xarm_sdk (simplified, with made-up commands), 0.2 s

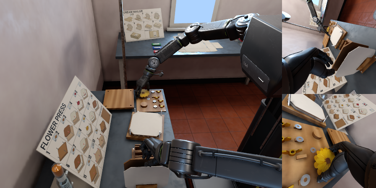R 545 -325 20, 0 0 -100, 77 64 0, 79, tips 12 -7 104, 20 86 105, 5 84 105, -8 34 54, -18 33 49. L 564 272 206, 50 0 -87, 0 100 0, 12, tips 12 -27 104, 20 -51 105, 5 -52 105, -8 -34 55, -18 -33 50. Base. Camera 596 610 736, -3 -79 -61, -100 4 0
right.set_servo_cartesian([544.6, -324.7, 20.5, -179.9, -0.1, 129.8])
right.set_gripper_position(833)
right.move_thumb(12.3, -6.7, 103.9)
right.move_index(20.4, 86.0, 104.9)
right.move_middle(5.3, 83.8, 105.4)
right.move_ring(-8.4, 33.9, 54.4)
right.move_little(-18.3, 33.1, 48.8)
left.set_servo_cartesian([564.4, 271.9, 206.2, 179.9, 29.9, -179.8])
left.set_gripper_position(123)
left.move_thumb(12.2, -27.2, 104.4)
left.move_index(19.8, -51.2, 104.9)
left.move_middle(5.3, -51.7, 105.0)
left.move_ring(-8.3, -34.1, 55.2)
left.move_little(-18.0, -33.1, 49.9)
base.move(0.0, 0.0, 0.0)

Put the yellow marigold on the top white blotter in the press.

right.set_servo_cartesian([544.9, -325.5, 22.7, -179.9, -0.1, 129.9])
right.set_gripper_position(675)
right.move_thumb(13.1, -2.6, 104.8)
right.move_index(20.1, 82.4, 105.8)
right.move_middle(5.3, 82.8, 105.5)
right.move_ring(-8.4, 34.1, 54.7)
right.move_little(-18.1, 33.1, 48.7)
left.set_servo_cartesian([564.5, 271.7, 206.2, 180.0, 30.0, -179.8])
left.set_gripper_position(127)
left.move_thumb(12.2, -27.1, 104.5)
left.move_middle(4.8, -51.7, 105.1)
left.move_ring(-8.3, -33.8, 55.2)
left.move_little(-17.8, -33.1, 50.0)
